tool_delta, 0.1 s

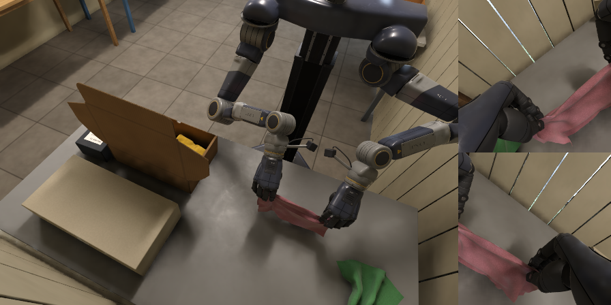R 156 734 361, 3 98 -18, -31 -16 -94, 0, tips 14 40 125, 21 51 125, 4 49 126, -12 47 122, -27 49 109. L 317 735 291, -15 98 -10, 48 16 86, 0, tips 16 -38 124, 21 -51 126, 4 -52 125, -12 -47 121, -27 -49 110. Base. Camera 1642, 3 81 59, 100 -4 0

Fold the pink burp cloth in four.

R499494516495501500500t506539479i498480490m501487493r500500500 L498507516505500500500t504464480i498523489m501510495r500500500 B500500500
